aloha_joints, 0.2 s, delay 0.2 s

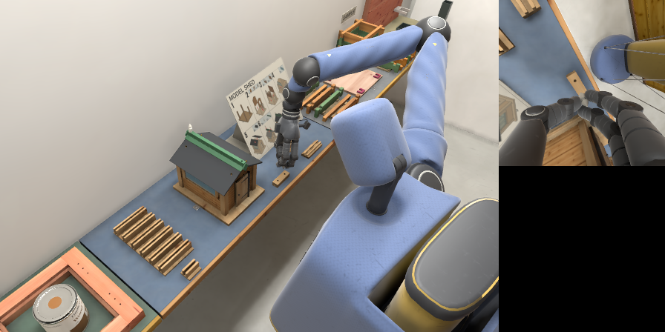R joints 128 56 -119 133 -66 28 11, 523 -231 89, -15 24 -96, -91 36 23, 0, tips 0 -11 176, 15 14 178, -15 4 175. Torso joints 507. Base. Camera -148 535 1066, 53 -47 -70, -65 -76 2
[2.230, 0.981, -2.086, 2.327, -1.152, 0.488, 0.188, 0.00, 0.000, -0.011, 0.176, 0.015, 0.014, 0.178, -0.015, 0.004, 0.175, 0.507, 0.000, 0.000, 0.000]

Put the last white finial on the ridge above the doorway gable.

[2.302, 0.921, -1.988, 2.355, -1.137, 0.531, 0.596, 0.00, 0.000, -0.002, 0.171, 0.015, 0.003, 0.174, -0.015, 0.003, 0.174, 0.506, 0.000, 0.000, 0.000]
